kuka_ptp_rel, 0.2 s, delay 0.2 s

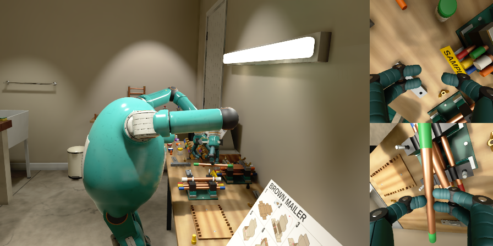R joints 102 32 -85 96 100 -100 25, 385 -64 146, -12 -36 -93, 49 79 -37, 9, tips 0 -16 130, 12 10 131, -12 10 131. L joints 100 67 -99 123 -99 63 33, 412 181 104, 16 -3 -99, 68 -72 13, 29, tips 0 24 130, 12 -23 131, -12 -23 131. Torso joints 477. Base. Camera -98 -1307 607, 25 95 -19, 97 -25 3

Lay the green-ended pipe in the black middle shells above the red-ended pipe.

R: PTP_REL {A1 -1.05, A2 -4.46, A3 -1.77, A4 -0.65, A5 -1.34, A6 0.44, A7 -2.91}
R: GRIP(0.0)
L: PTP_REL {A1 -4.05, A2 5.33, A3 -0.33, A4 -3.76, A5 -0.68, A6 -4.63, A7 3.05}
